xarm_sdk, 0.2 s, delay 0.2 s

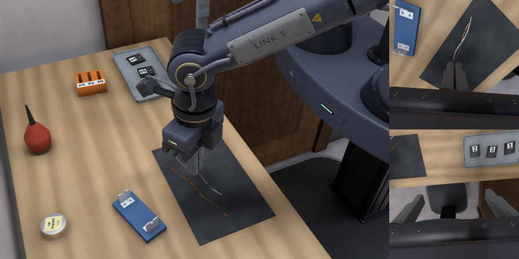R 430 -114 234, 0 0 -100, 0 -100 0, 110. L 527 130 73, -1 0 -100, -85 -53 1, 1. Camera 728 575 631, -30 -66 -69, -91 41 1
right.set_servo_cartesian([430.3, -114.1, 234.1, 180.0, 0.1, 0.0])
right.set_gripper_position(850)
left.set_servo_cartesian([527.1, 129.7, 73.3, 179.6, 0.0, -58.2])
left.set_gripper_position(10)

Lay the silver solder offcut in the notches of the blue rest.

right.set_servo_cartesian([430.4, -114.2, 234.0, 180.0, 0.1, 0.0])
left.set_servo_cartesian([612.5, 146.5, 64.0, 180.2, -0.1, -57.7])
left.set_gripper_position(40)
